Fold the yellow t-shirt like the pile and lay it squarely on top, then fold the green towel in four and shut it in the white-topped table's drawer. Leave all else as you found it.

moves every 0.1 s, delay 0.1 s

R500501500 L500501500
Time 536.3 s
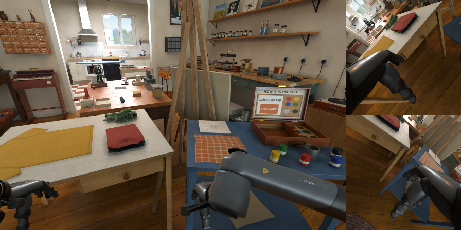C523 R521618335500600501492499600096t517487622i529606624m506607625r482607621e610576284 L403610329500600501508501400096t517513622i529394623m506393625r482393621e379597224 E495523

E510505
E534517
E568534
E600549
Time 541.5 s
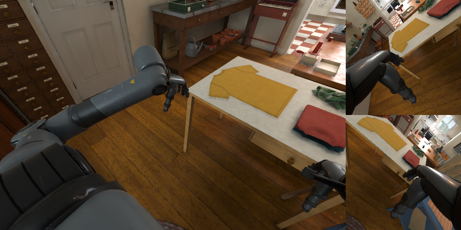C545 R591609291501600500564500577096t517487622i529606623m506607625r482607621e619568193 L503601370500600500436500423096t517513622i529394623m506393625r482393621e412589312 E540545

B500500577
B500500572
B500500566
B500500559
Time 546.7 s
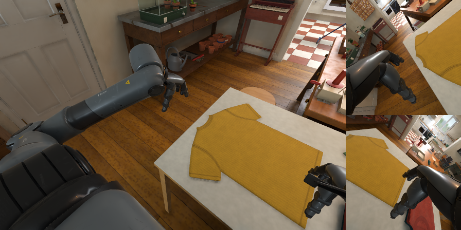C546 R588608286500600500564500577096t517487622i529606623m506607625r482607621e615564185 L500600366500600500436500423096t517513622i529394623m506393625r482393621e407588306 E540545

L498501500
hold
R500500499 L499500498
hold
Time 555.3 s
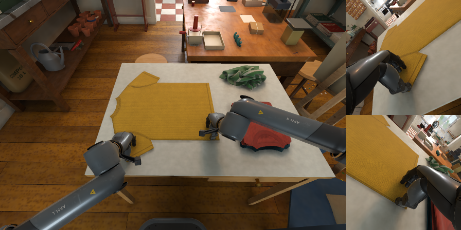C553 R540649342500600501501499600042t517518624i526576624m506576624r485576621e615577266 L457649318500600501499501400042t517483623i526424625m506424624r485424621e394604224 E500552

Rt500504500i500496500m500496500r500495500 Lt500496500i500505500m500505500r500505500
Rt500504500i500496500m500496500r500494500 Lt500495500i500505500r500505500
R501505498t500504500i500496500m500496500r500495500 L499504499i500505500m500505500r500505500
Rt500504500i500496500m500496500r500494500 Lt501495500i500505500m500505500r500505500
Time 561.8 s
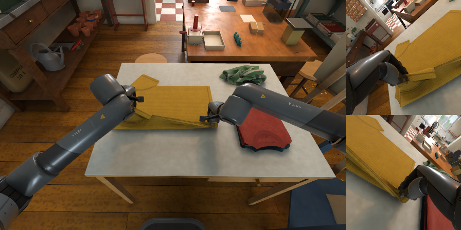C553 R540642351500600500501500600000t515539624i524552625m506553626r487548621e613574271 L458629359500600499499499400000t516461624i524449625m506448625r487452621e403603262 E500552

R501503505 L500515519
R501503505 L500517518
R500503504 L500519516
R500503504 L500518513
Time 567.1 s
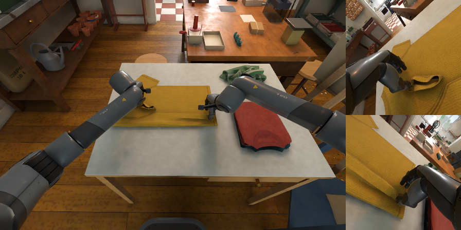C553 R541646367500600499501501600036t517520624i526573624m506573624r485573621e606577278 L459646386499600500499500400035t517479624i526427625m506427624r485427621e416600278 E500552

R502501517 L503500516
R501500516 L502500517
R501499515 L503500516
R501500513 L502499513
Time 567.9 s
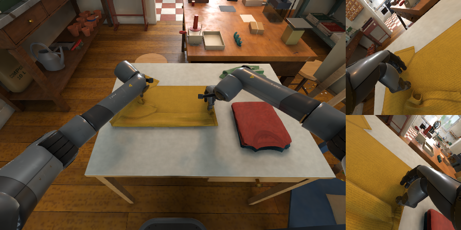C553 R542645379500600500500500600036t517520624i526573624m506573624r485573621e600577284 L460645399500600499499499400035t517479624i526427625m506427624r485427621e425594288 E500552

R500482505e489500509 L501482504
R500482503 L500482502
R500485501 L500483501
R501488500 L500488499
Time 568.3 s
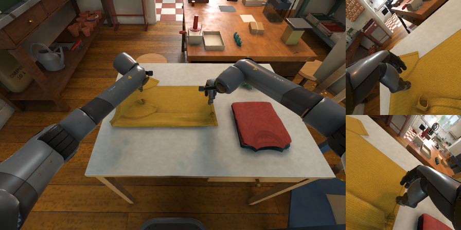C553 R542637382500600500500500600036t517520624i526573624m506573624r485573621e600575285 L460637402500600500499500400035t517479624i526427625m506427624r485427621e425591290 E500552

R500493499 L500493498
R500497498 L500497498
hold
hold
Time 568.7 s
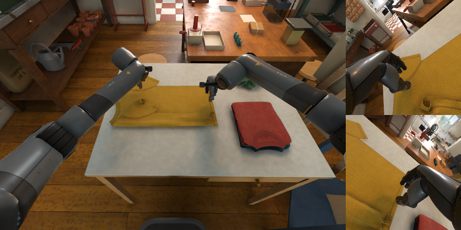C553 R542635382500600500500500600036t517520624i526573624m506573624r485573621e601574285 L460634402500600500499500400035t517479624i526427625m506427624r485427621e424590290 E500552

hold
B504500500
B515500500
B529500500
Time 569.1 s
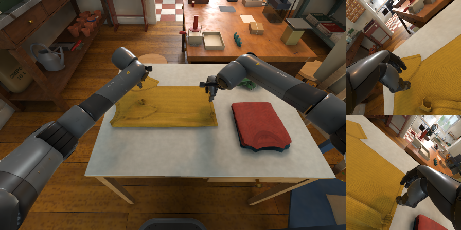C553 R542634383500600500500500600036t517520624i526573624m506573624r485573621e601574287 L460634403500600500499500400035t517479624i526427625m506427624r485427621e425590292 E500552

B541500500
B547500500
B547500500
B539500500
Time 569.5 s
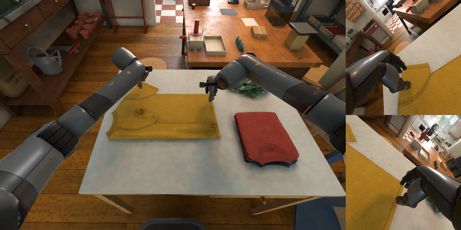C552 R542634385500600500500500600036t517520624i526573624m506573624r485573621e600574290 L460634405500600500499500400035t517479624i526427625m506427624r485427621e426589295 E500552

B527500499
L500506506 B513500500
L499503503500499500500
hold
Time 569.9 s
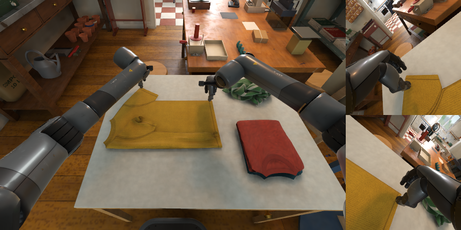C552 R542636386500600499500501600036t517520624i526573624m506573624r485573621e598575290 L460635407500600499499499400035t517479624i526427625m506427624r485427621e428588296 E500552

hold
hold
hold
hold
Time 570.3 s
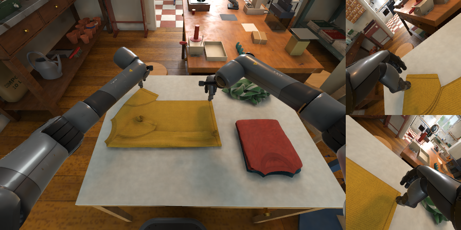C552 R542635387500600500500500600036t517520624i526573624m506573624r485573621e598575293 L460634408500600500500500400035t517479624i526427625m506427624r485427621e428588299 E500552

hold
hold
hold
R500503500 L500503500
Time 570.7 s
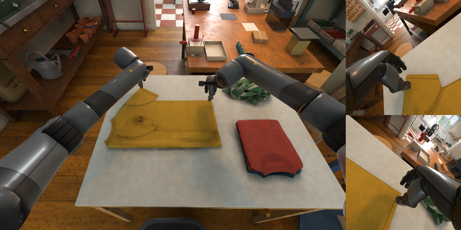C552 R542634388500600500500500600036t517520624i526573624m506573624r485573621e598575293 L460634408500600500500500400035t517479624i526427625m506427624r485427621e428588299 E500552

R499507500 L500507501
R499510499 L499511500
R499513498 L499513499
R499515497 L499516498
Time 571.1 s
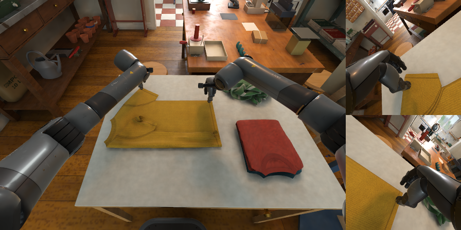C552 R541638387500600500500500600036t517520624i526573624m506573624r485573621e597576293 L460638408500600500500500400035t517479624i526427625m506427624r485427621e429589298 E500552

R498516497 L499517499
R498516498500501500500 L499517499
R498515498 L498515499
R499511498 L499512499
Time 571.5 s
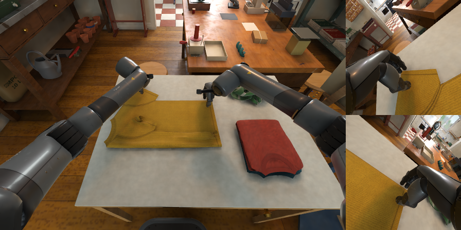C552 R541645386500600500501500600036t517520624i526573624m506573624r485573621e596578292 L459645408500600500500500400035t517479624i526427625m506427624r485427621e430591298 E500552

R499507498 L500508499500501501500
hold
L500500500500500500500
L499500500
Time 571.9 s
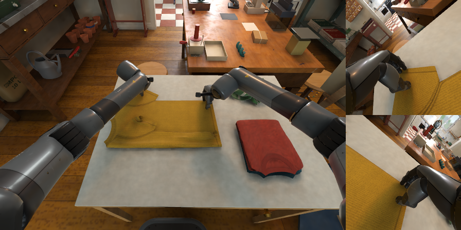C552 R540647386500600500501500600036t517520624i526573624m506573624r485573621e595579292 L459648407500600500499500400035t517479624i526427625m506427624r485427621e431591297 E500552

hold
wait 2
R500500501 L500499501
hold
R500499501
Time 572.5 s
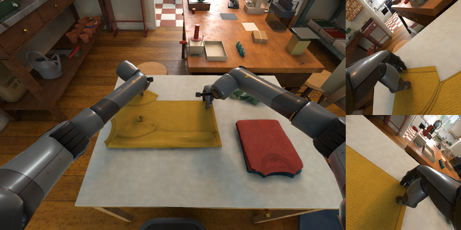C552 R540647386500600500501500600036t517520624i526573624m506573624r485573621e595579292 L459648408500600500499500400035t517479624i526427625m506427624r485427621e431591297 E500552

hold
hold
R500500500
R500501500 L500500501
R500502500 L500502501
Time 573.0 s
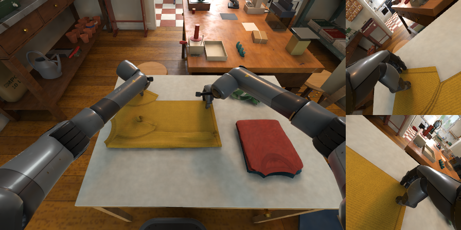C552 R540647386500600500501500600036t517520624i526573624m506573624r485573621e595579292 L459648408500600500499500400035t517479624i526427625m506427624r485427621e431591298 E500552

R500503500 L500503500
R500503499 L500503499
R500503499 L500503499
R500503500 L500503500
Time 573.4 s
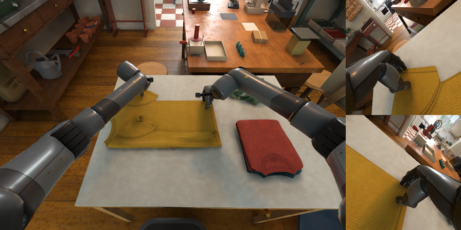C552 R540648386500600500501500600036t517521624i526573624m506573624r485573621e595580292 L459649408500600500499500400035t517479624i526427625m506427624r485427621e432591298 E500552

R500504500 L500503500
L500504500
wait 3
L499504500
hold
hold
Rt500501500 Lt500498500r500501500
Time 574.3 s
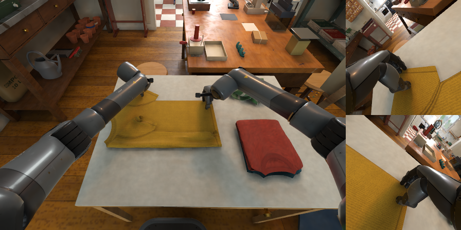C552 R540648387500600500501500600036t517521624i526573624m506573624r485573621e595580293 L459649408500600500499500400035t517479624i526428625m506427624r485427621e432591298 E500552

Rt500505500i500496500m500495500r500495500 Lt500494500i500505500m500505500r500505500
hold
Rt500505500i500496500r500495500 Lt500494500r500505500
Rt500505500i500496500m500495500r500495500 Lt500495500i500505500m500505500r500505500
Rt500505500i500496500r500495500 L500505500t500495500i500505500r500505500
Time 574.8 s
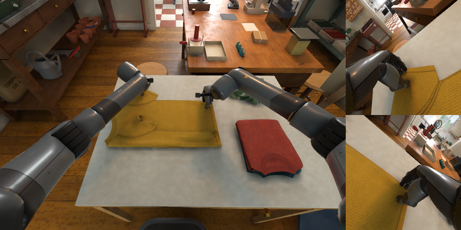C552 R540648387500600500501500600028t516524624i525569624m506568624r486568621e595580293 L459649408500600500499500400026t517474624i525432625m506432624r486433621e432591298 E500552

Rt500505500i500496500m500496500r500495500 Lt500495500i500505500m500505500r500505500
Rt501505500i500496500m500495500r500495500 Lt500494500i499505500m500505500r500505500
Rt501506500i500496500r500495500 L499504500t500494500i500505500m500505500r500505500
Rt500506499i500496500m500495500r500495500 Lt500494499i499505500m500505500r500506500
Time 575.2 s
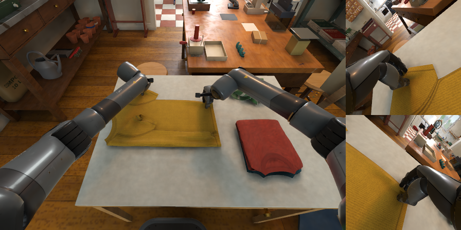C552 R540648387500600500501500600018t516529624i525563625m506562624r486560621e595580293 L459649408500600500499500400014t516469624i525438625m506439625r486440621e432591298 E500552

Rt500507499i500495500m500495500r500495500 Lt500493499i499506500m500505500r501506500
Ri500495500m500495500r500495500 Lt500494500i499506500m500505500r501506500
Rt500505500i500495500m500495500r500495500 Li499506500m500505500r501506500
Rt500504500i500495500m500495500r500495500 Lt500495500i499506500m500505500r501506500
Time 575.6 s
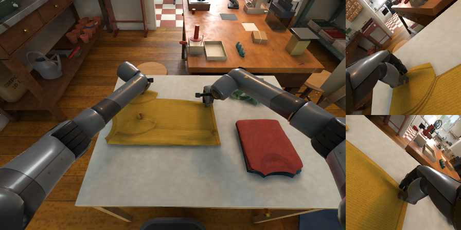C552 R540648387500600500501500600008t516534623i525558625m506557624r487555621e595580293 L459649408500600500499500400003t516464624i524444625m506444625r487446621e432591298 E500552

Rt500504500i500495500m500495500r500495500 Lt500493499i499507499m500505500r500505499
Rt501506500i499494500m500495500r500495500 Lt500493499i499507498m500505499
Ri499494500m500494500r500496500 Lt501496499i500504499m500504500
Rt501502499i499493498 Lt501490497i499507498m500503499r500501500
